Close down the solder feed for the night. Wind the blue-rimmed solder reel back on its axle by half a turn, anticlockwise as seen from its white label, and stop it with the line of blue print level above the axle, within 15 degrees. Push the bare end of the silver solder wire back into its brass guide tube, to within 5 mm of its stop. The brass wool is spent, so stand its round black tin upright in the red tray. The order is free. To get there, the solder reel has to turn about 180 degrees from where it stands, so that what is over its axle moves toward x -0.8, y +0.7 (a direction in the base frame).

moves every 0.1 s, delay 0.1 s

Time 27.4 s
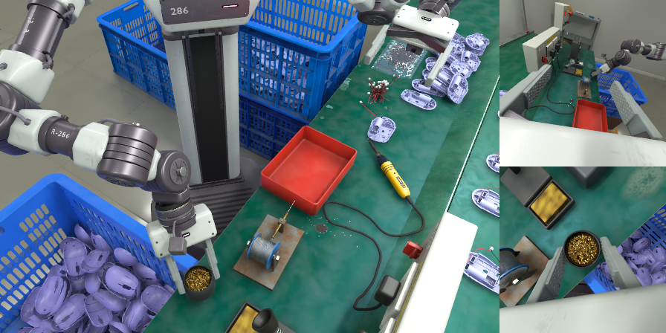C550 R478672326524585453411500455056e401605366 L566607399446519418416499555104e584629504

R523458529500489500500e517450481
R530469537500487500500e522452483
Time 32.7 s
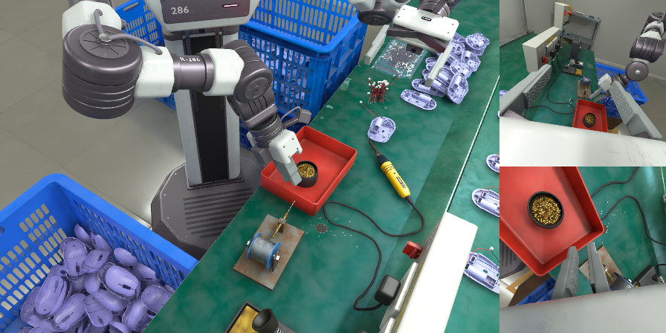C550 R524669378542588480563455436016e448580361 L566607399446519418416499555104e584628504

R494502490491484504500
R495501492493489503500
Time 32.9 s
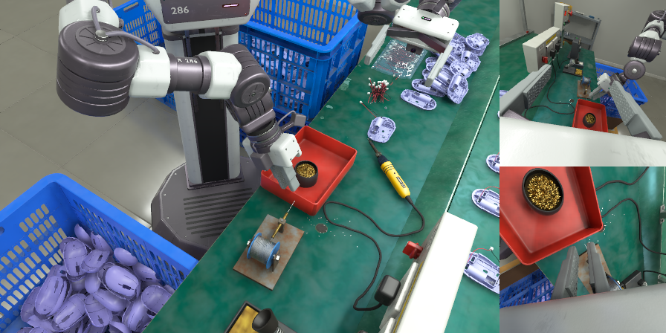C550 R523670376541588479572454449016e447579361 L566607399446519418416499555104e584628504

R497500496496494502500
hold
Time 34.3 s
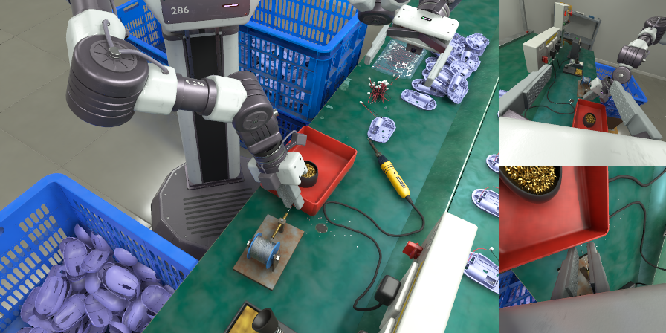C550 R527680371541588478577453456016e449586362 L566607399446519418416499555104e584628504

R499499501500500500484
hold
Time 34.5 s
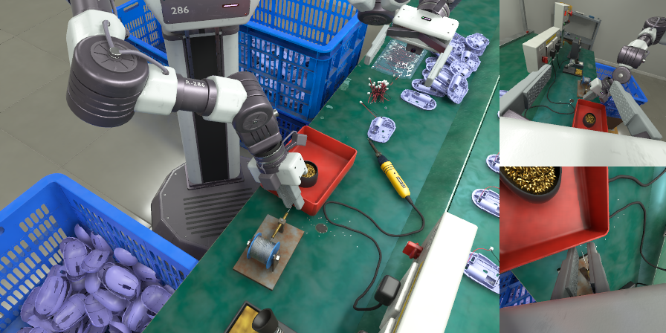C550 R527680371541588478577453456016e449586362 L566607399446519418416499555104e584628504

hold
R499499500
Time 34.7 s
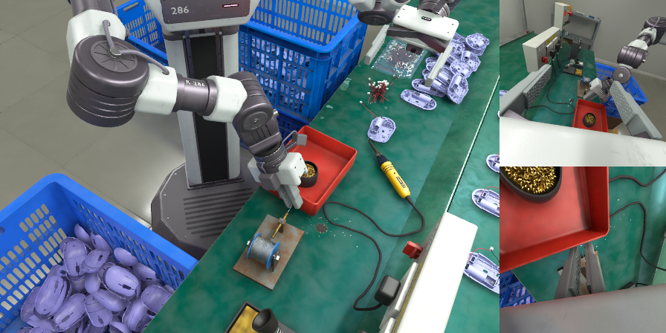C550 R527680372541588478577453456002e449586362 L566607399446519418416499555104e584628504

hold
hold
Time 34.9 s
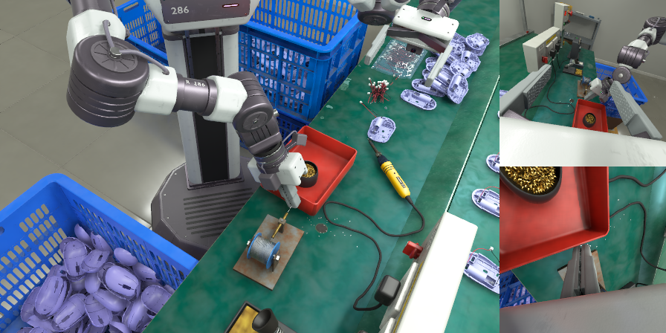C550 R527680371541588478577453456001e449586362 L566607399446519418416499555104e584628504

hold
hold
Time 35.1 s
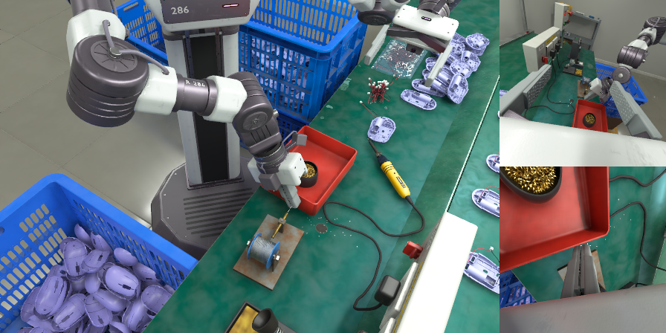C550 R527680371541588478577453456000e449586362 L566607399446519418416499555104e584628504

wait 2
R498499498
R496499495
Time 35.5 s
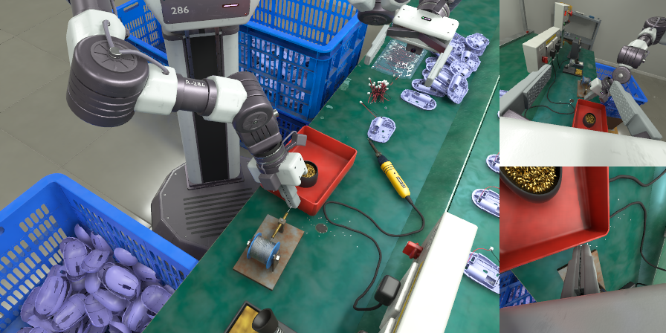C550 R527680371541588478577453456000e449586362 L566607399446519418416499555104e584628504

R495499493
R495499493
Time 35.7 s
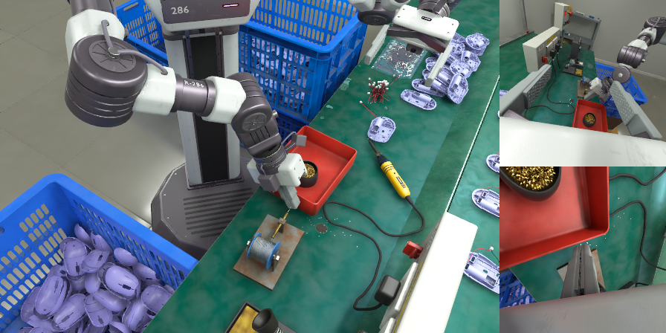C550 R526680370541588478577453456000e447585361 L566607399446519418416499555104e584628504

R496499494
R496500495500500500510
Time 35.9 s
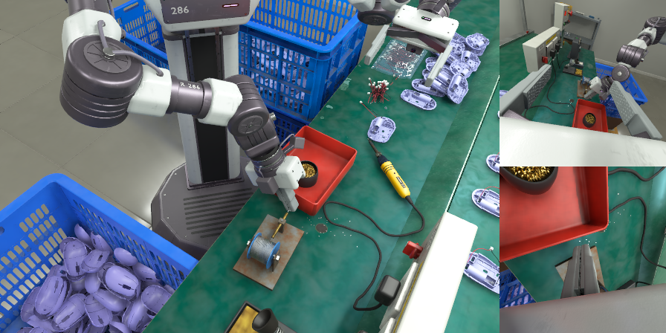C550 R525680369541588478577453456000e446585361 L566607399446519418416499555104e584628504

R497500496500500500506
hold
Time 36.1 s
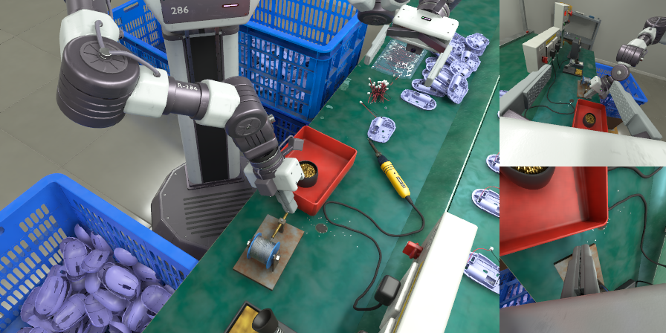C550 R525680368541588478577453457000e445585361 L566607399446519418416499555104e584628504

hold
hold
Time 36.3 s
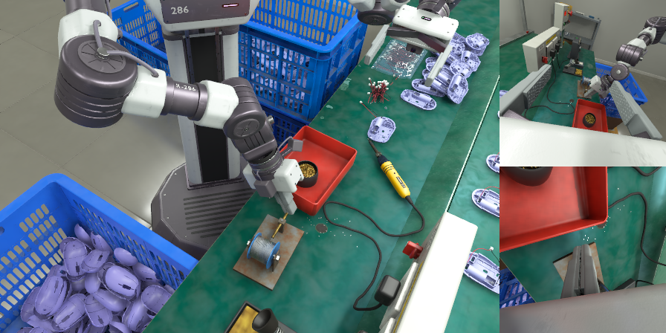C550 R524680367541589478577454457002e445585361 L566607399446519418416499555104e584628504

hold
hold
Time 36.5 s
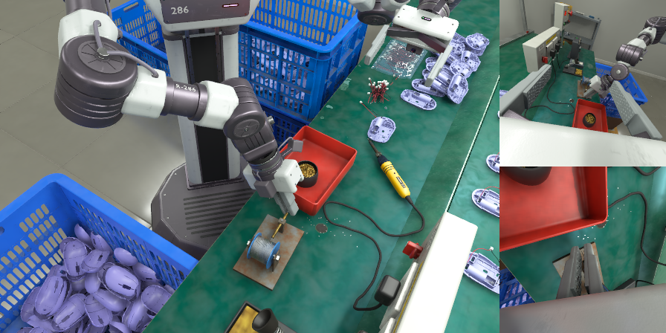C550 R525680367541589478577454456012e445585361 L566607399446519418416499555104e584628504

hold
R499499502
R501499506
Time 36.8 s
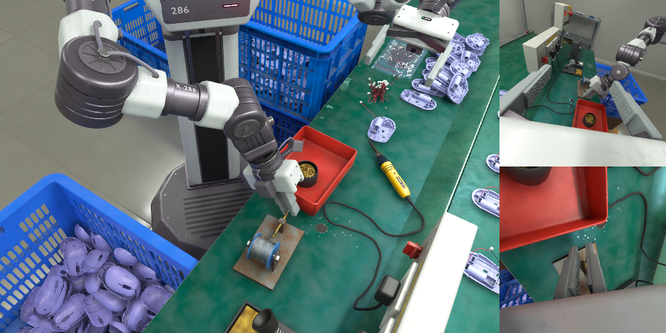C550 R524680367541589478577454456012e445585361 L566607399446519418416499555104e584628504

R504499510
R506499512
